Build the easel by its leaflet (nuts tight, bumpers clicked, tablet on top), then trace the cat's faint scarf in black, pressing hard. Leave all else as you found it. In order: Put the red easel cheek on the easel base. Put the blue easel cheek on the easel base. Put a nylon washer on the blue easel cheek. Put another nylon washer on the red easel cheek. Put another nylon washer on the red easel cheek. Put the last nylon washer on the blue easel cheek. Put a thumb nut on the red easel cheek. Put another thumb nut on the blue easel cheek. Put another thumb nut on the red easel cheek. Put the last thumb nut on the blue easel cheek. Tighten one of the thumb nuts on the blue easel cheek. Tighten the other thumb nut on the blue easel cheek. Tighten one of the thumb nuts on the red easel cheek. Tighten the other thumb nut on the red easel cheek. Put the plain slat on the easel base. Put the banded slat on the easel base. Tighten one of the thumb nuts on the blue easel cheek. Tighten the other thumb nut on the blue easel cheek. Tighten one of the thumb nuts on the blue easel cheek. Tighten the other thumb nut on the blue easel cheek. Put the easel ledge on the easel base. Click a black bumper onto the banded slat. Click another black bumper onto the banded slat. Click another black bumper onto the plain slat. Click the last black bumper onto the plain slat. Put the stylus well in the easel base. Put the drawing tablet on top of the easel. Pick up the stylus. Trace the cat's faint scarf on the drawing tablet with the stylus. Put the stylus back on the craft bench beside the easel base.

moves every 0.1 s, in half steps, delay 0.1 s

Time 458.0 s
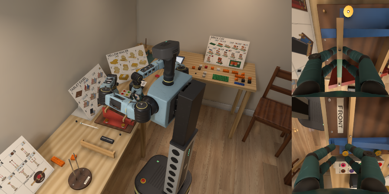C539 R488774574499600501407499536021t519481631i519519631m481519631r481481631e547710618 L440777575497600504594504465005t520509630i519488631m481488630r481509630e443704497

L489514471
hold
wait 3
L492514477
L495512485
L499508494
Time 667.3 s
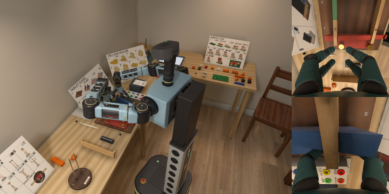C539 R447793602501600500406501535047t519465632i519528631m481592615r481408615e521719600 L431761540498600504594503465025t519521631i519479631m481479631r481521631e431695462

R489498513
R490498517
R492500519
R498500522
R502500520
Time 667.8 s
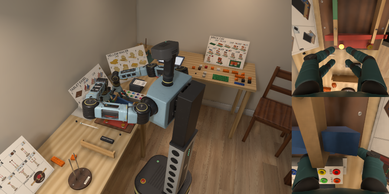C539 R445793604501600499407501536043t520469631i519528631m481592615r481408615e519719598 L431761539499600504594503465025t519521631i519479631m481479631r481521631e431695462

R506500523502498502500
R507500527
R509500529
R513500531
R517500530
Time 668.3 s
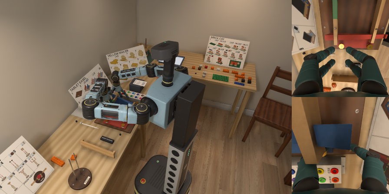C539 R444793605500600499407500536042t521470631i519528631m481592615r481408615e519719598 L431761539499600504594503465025t519521631i519479631m481479631r481521631e431695462

R519500530
R520502520
R519500510
R520498502
R518498500
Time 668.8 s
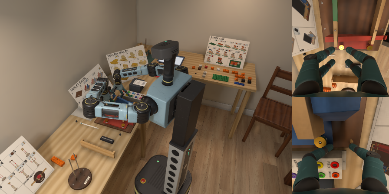C539 R447793611500600500407500536036t518476630i519528631m481592615r481408615e522719601 L431761540499600504594503465025t519521631i519479631m481479631r481521631e431695462

R520500498
R522500496
R523500494
R519500490
R517500488
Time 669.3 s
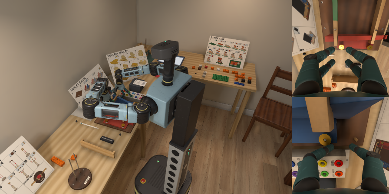C539 R450793611499600500406499535034t518478630i519528631m481592615r481408615e525719604 L431761540499600504594503465025t519521631i519479631m481479631r481521631e431695461

R517500486e507496509
R516500481
R514500477
R514500475
R508498475
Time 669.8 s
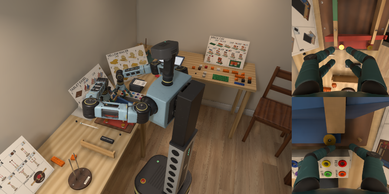C539 R452793610499600501406499535030t517482629i519528631m481592615r481408615e527718606 L431761540499600504594503465025t519521631i519479631m481479631r481521631e431695461

R507498471
R503498468
R503496494500500500500
R503496494
hold
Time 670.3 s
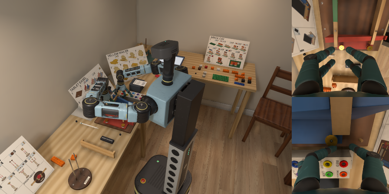C539 R453793610500600500406500535031t517481629i519528631m481592615r481408615e528718606 L432761540498600504594503465025t519521631i519479631m481479631r481521631e431695461

hold
hold
R501500494
hold
R504496498
R510486501
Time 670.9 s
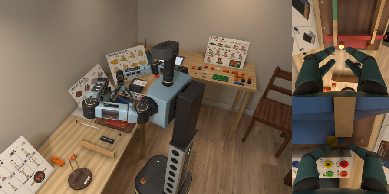C539 R453793609500600501406500535040t518472631i519528631m481592615r481408615e528718606 L431761540499600504594503465025t519521631i519479631m481479631r481521631e431695461

R512478497
R511472491500500500500
R510478477498492500500
R509484467498482498500
R507496469498474498500
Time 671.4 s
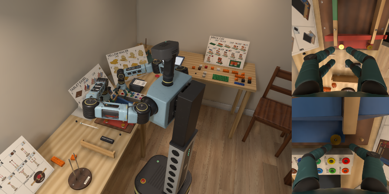C539 R455789607500600500406499533040t518472631i519528631m481592615r481408615e530716609 L431761540499600504594503465025t519521631i519479631m481479631r481521631e431695461

R502502480498470498500
R499512492498472500500
R498520498500476500500
R500522498500484500500
R500518498
